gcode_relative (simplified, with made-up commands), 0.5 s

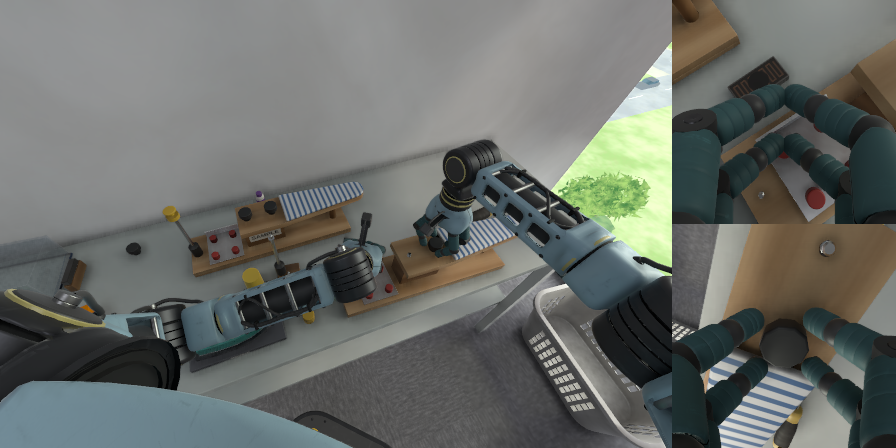R 553 -30 931, -1 -1 -100, 42 91 -1, 23, tips 18 -20 131, 19 20 131, -19 20 131, -19 -19 131. L 476 112 913, 67 8 -74, 13 -99 0, 0, tips 19 7 130, 19 -6 130, -19 -6 130, -19 7 130. Base. Head 23 52. Camera 123 30 1469, 57 24 -79, 39 -92 0

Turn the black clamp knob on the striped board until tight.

T1 G91 G1 X-0.8 Y0.2 Z-1.7 A-0.1 B-0.1 C-22.8 S6.4
T1 M100 (thumb) 0.0 4.6 -0.4
T1 M100 (index) 0.0 -3.7 0.1
T1 M100 (middle) 0.0 -5.6 0.0
T1 M100 (ring) 0.0 5.7 0.0
